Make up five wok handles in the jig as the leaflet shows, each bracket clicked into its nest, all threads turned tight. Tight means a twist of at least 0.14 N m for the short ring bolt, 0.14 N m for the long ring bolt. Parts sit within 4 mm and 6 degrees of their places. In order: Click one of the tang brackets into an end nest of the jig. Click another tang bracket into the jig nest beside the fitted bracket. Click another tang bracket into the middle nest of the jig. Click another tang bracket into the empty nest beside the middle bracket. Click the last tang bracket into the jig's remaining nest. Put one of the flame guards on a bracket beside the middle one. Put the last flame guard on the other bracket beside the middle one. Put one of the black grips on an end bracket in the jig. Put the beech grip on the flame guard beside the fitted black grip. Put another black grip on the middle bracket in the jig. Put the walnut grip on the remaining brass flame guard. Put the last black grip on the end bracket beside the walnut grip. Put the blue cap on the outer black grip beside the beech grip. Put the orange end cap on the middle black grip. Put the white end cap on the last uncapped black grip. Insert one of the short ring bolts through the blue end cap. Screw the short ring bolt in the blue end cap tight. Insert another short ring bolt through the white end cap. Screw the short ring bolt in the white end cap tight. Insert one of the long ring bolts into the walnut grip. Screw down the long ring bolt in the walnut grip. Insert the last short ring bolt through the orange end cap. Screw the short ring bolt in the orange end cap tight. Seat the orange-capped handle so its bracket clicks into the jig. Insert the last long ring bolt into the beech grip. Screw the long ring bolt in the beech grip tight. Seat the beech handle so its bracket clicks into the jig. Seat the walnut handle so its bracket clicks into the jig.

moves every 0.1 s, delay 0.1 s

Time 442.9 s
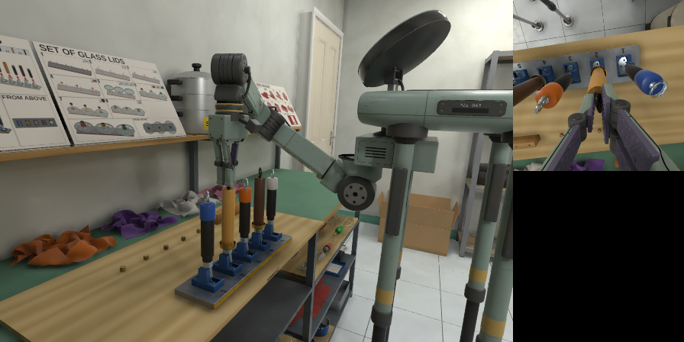C511 R483540430500600500426500433008e508511511

R500500500500552500500e501499500
R500500500500552500500e499501500
R500500500500551500500e500500501
R500500500500551500500e500500501
R500500500500550500500e499502500
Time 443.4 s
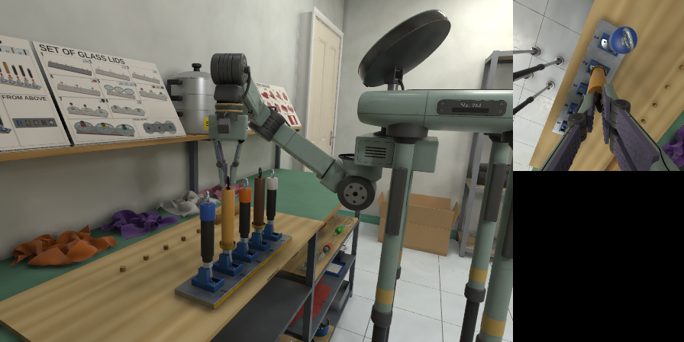C511 R483540430500600500401500516008e508511511

R500500500500551500500e499502500
R500500500500551500500e499502500
R500500500500551500500e502498501
R500500500500551500500e501499501
R500500500500551500500e497504500
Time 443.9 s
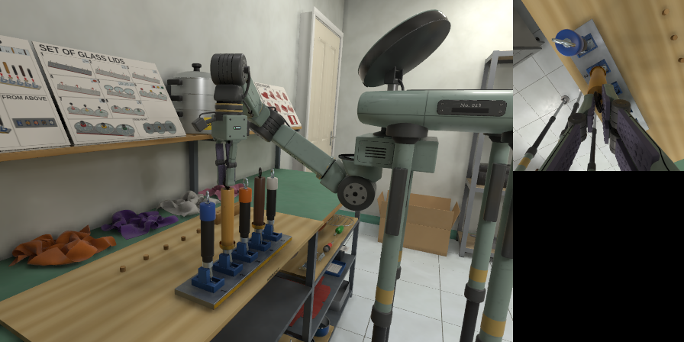C511 R483540431500600500457500590008e508511511

R500501500500551500500e499502500
R500501500500551500500e500500500
R500500500500551500500e503496500
R500500499500551500500e501498500
R500500500500552500500e497503499
